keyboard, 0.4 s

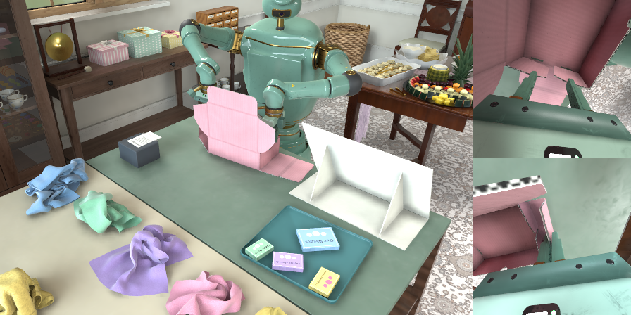R -113 720 1514, -3 100 3, -84 -4 54, 2. L 142 758 1370, -2 100 -1, 48 2 88, 58. Base. Camera 1625, 0 52 86, 100 -1 0

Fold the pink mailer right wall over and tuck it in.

R> d41 r11 s26 i7 j11 x2
